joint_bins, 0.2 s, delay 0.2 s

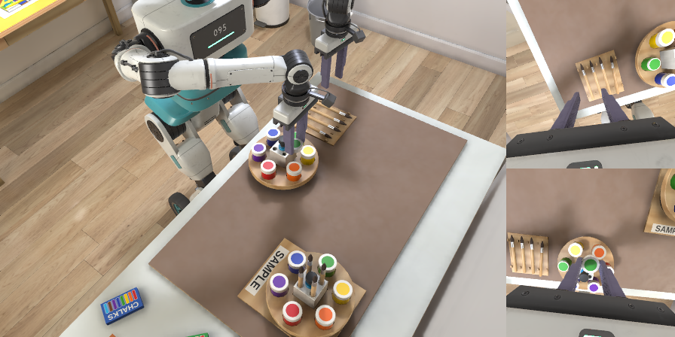R joints 118 15 -112 79 -61 83 -130, 501 -65 920, 0 0 -100, 12 -99 0, 42. L joints 109 50 -93 113 -74 96 -118, 404 210 918, 1 0 -100, -3 -100 0, 53. Torso joints 246. Base. Camera 1004 -636 1790, -47 39 -79, 70 72 -6

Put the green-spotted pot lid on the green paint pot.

124 118 130 139 125 118 145 63 127 133 127 132 126 127 126 105 128 128 128 128
